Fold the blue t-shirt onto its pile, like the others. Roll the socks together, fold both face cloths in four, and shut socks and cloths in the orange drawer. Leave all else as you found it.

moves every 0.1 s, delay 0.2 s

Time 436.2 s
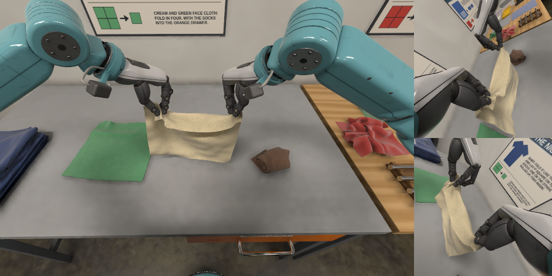C548 R516569336498600504447496585000t515536625i521548625m505550626e595551296 L471569336502600503427503432002t516460624i521445627m504441623e392549287 E500549

R500485500e495489494 L500485500e505488496
R500491501e495495495 L500490500e505494497
R500498501499500500500e496501498 L500497501e504501499
R500501501
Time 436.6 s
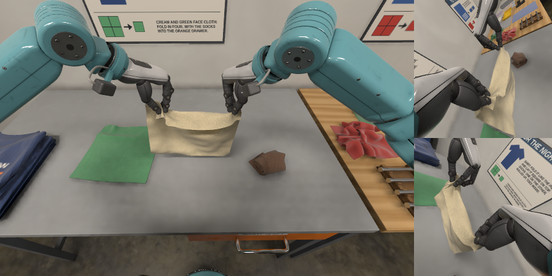C548 R516571339498600504447496585000t515536625i521548625m505550626e593555297 L471571339502600503427504432002t516460624i521445627m504441623e394553289 E500549

hold
hold
hold
hold
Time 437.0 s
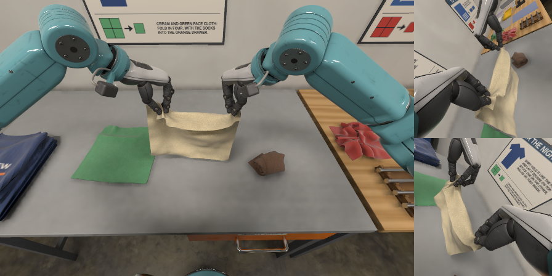C548 R516572339498600503447497585000t515536625i521548625m505550626e593556296 L471572339502600503427503432002t516460624i521445627m504441623e395554288 E500549

L500500500499500500500
B495500500
B481502501
B466504502
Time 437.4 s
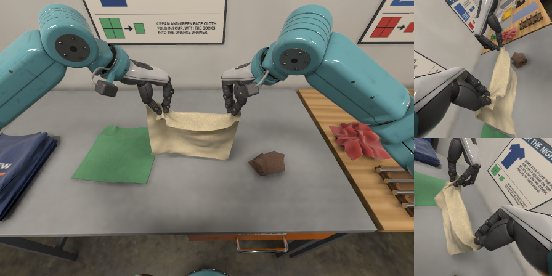C548 R516572339498600503447497585000t515536625i521548625m505550626e592556296 L471572339502600502427503432002t516460624i521445627m504441623e395554288 E500549

B457505503
B458505503
B469504502
B486502501
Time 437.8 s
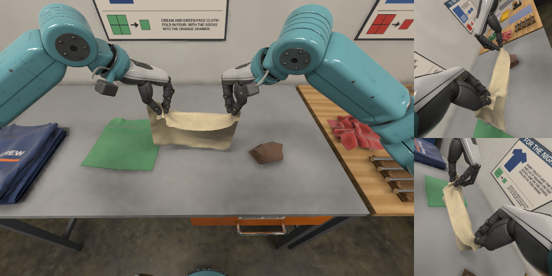C548 R516571339498600503447496585000t515536625i521548625m505550626e593556298 L471572339502600502427503432002t516460624i521445627m504441623e395554290 E500549

hold
hold
hold
hold
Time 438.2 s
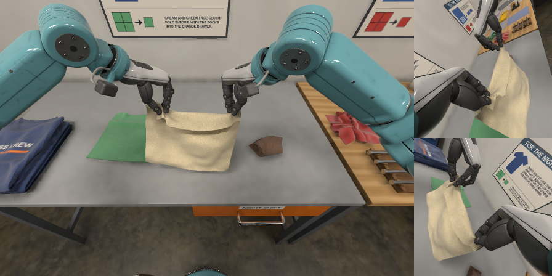C549 R516572339498600503447497585000t515536625i521548625m505550626e592556296 L471572339502600502427503432002t516460624i521445627m504441622e395554288 E500549

hold
hold
hold
hold
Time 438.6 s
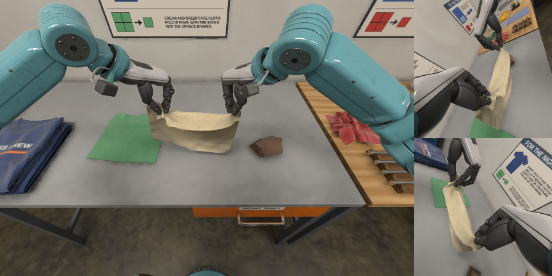C548 R516572339498600503447497585000t515536625i521548625m505550626e593556297 L471572339502600502427503432002t516460624i521445627m504441622e395554289 E500549

hold
hold
hold
hold
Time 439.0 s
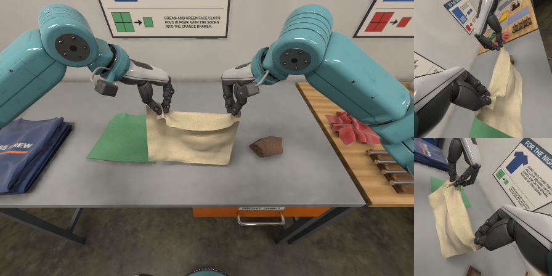C548 R516572339498600503447497585000t515536625i521548625m505550626e593556297 L471572339502600502427503432002t516460624i521445627m504441622e395554289 E500549

hold
hold
hold
hold
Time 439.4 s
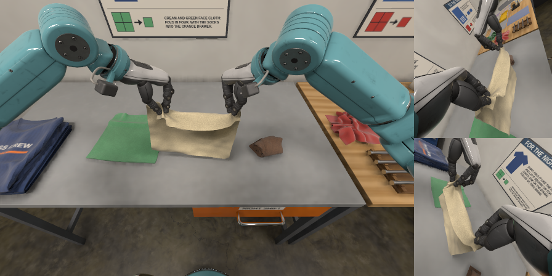C548 R516572339498600503447497585000t515536625i521548625m505550626e592556297 L471572339502600502427503432002t516460624i521445627m504441623e395554289 E500549

hold
hold
hold
hold
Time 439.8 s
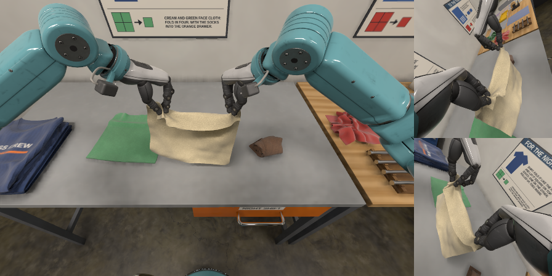C548 R516572339498600503447497585000t515536625i521548625m505550626e592556297 L471572339502600502427503432002t516460624i521445627m504441623e395554289 E500549

hold
hold
hold
hold
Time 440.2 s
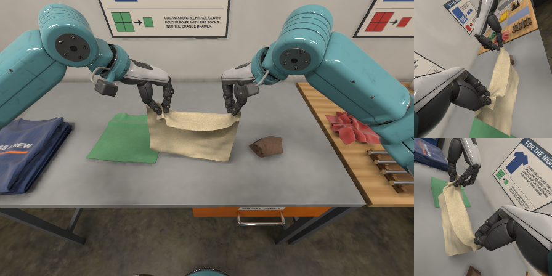C548 R516572339498600503447497585000t515536625i521548625m505550626e592556297 L471572339502600502427503432002t516460624i521445627m504441623e395554289 E500549

hold
hold
hold
hold
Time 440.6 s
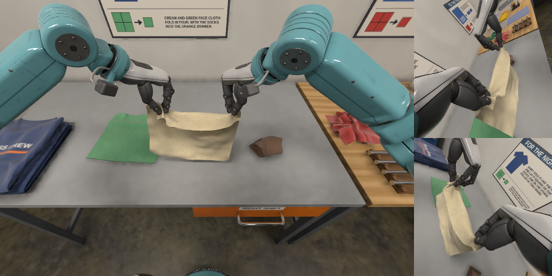C548 R516572339498600503447497585000t515536625i521548625m505550626e592556297 L471572339502600502427503432002t516460624i521445627m504441623e395554289 E500549

hold
hold
hold
hold
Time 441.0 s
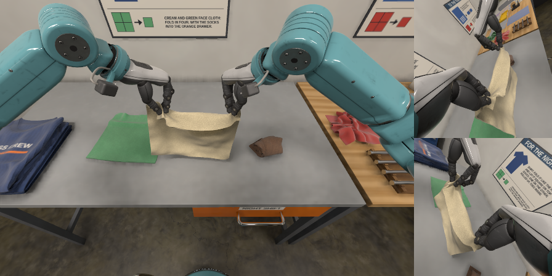C548 R516572339498600503447497585000t515536625i521548625m505550626e592556297 L471572339502600502427503432002t516460624i521445627m504441623e395554289 E500549

hold
hold
hold
hold
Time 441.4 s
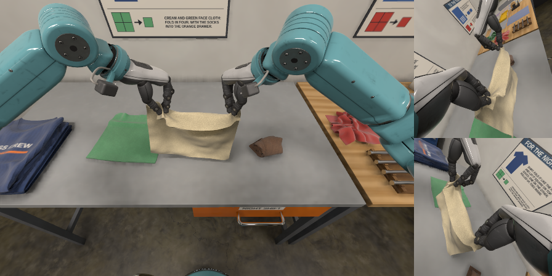C548 R516572339498600503447497585000t515536625i521548625m505550626e592556297 L471572339502600502427503432002t516460624i521445627m504441623e395554289 E500549

hold
hold
hold
hold
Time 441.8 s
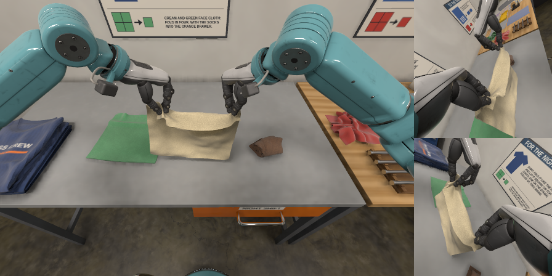C548 R516572339498600503447497585000t515536625i521548625m505550626e592556297 L471572339502600502427503432002t516460624i521445627m504441623e395554289 E500549

hold
hold
hold
hold
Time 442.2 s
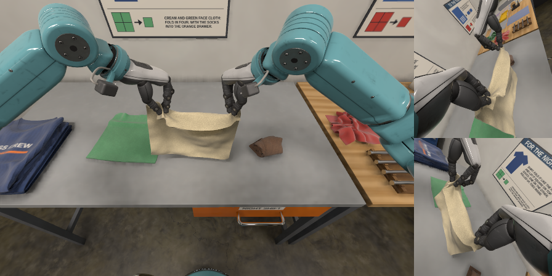C548 R516572339498600503447497585000t515536625i521548625m505550626e592556297 L471572339502600502427503432002t516460624i521445627m504441623e395554289 E500549

hold
hold
hold
hold
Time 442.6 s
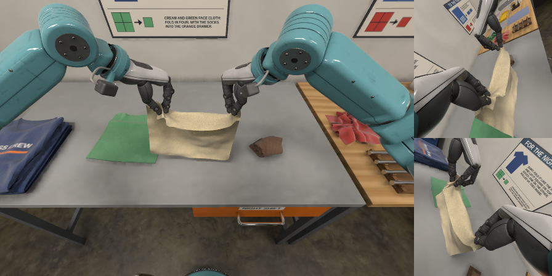C548 R516572339498600503447497585000t515536625i521548625m505550626e592556297 L471572339502600502427503432002t516460624i521445627m504441623e395554289 E500549

hold
hold
R501501498 L501503498
R502501496 L503506496
R503502494 L504510494
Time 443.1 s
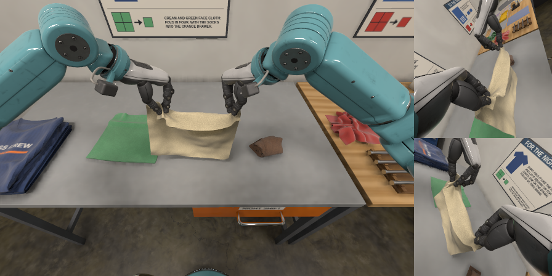C548 R516572339498600503447497585000t515536625i521548625m505550626e593556296 L471572339502600502427503432002t516460624i521445627m504441623e395554288 E500549

R504503492 L505512492
R505504491 L505513491500501500500
R504503491500501500500 L505513492
R504503492 L506512492
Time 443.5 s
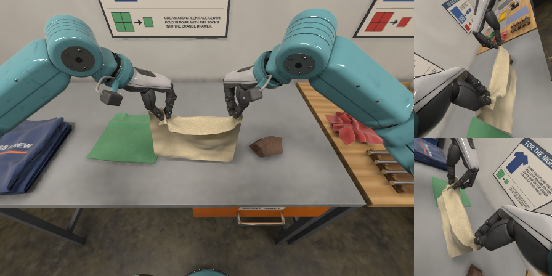C548 R518573336498600503447496585000t515536625i521548625m505550626e595557295 L473576336502600502427503432002t516460624i521445627m504441623e395557287 E500549

R504503492 L506513492
R504503491 L506513491
R504503492 L505512492
R504502493 L504510494
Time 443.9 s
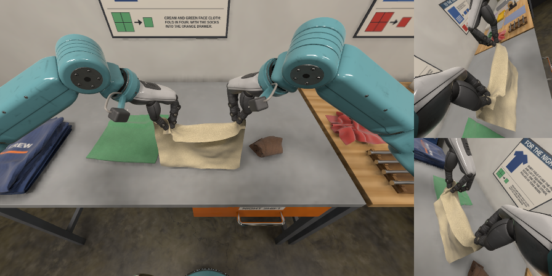C548 R520574333498600503448496585000t515536625i521548625m505550626e597558293 L475582333502600502426503432002t516460624i521445627m504441623e395560286 E500549

R503501496 L503507496
R501500498 L502504497500501500500
R500500499 L500501499
hold
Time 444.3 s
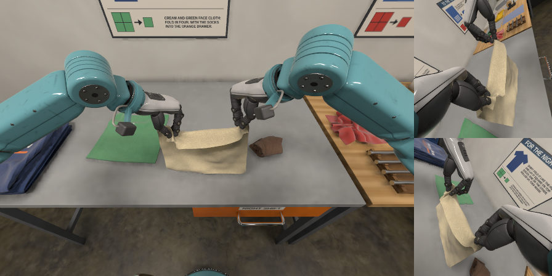C548 R521575330498600503448496585000t515536625i521548625m505550626e599559292 L477585330502600502426503432002t516460624i521445627m504441623e395561286 E500549

hold
hold
hold
hold
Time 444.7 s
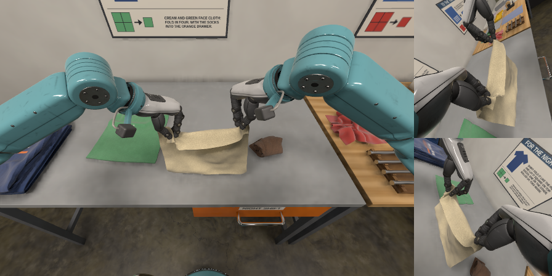C548 R521575330498600503448496585000t515536625i521548625m505550626e599559292 L477586330502600502426503433002t516460624i521445627m504441623e395562285 E500549

R499500501 L499500500
hold
hold
hold
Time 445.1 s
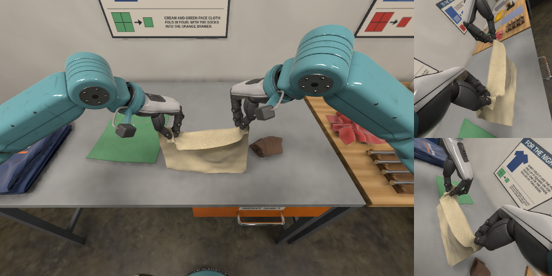C548 R521575330498600503448497585000t515536625i521548625m505550626e599559292 L476586330502600502426503433002t516460624i521445627m504441623e394562285 E500549

hold
hold
hold
R500506501 L500506501
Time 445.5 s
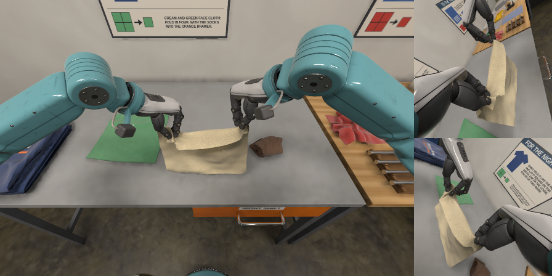C548 R521575330498600503448496585000t515536625i521548625m505550626e598559292 L476586330502600502426503433002t516460624i521445627m504441623e394562285 E500549

R500512503 L500512503
R501518506 L500518506
R501519509 L500519509
R500518512 L500517512
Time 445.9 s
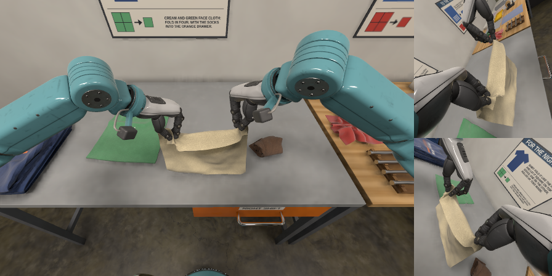C548 R521577331498600503448496585000t515536625i521548625m505550626e599560292 L476588331502600502426503433002t516460624i521445627m504441623e394563285 E500549

R500514517 L500514515
R500511521 L500512518
R500510523 L500510521
R500511523 L500510522
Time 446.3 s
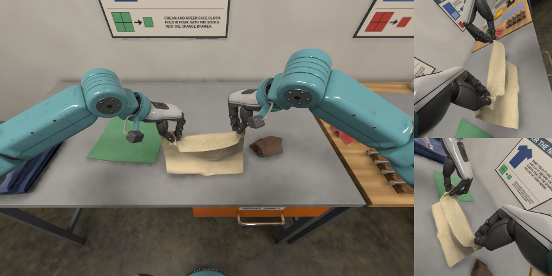C548 R521585337498600503448497585000t515536625i521548625m505550626e598564291 L476596337502600502426503433002t516460624i521445627m504441623e397566285 E500549

R500512523 L500511521
R500513521 L500513520
R500514520 L500514519
R500515519 L500515518
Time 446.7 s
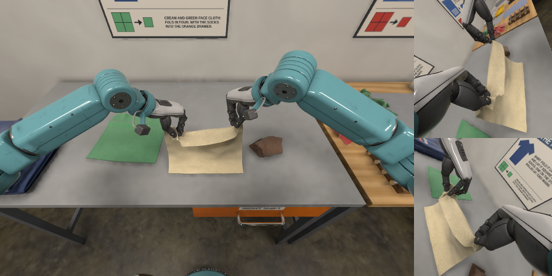C548 R521589346499600503448497585000t515536625i521548625m505550626e596565292 L476600344502600502426503433002t516460624i521445627m504441623e400567287 E500549

R500516518 L500516518
R500516518 L500516518
R500517518 L500516517
R500517518 L500517517
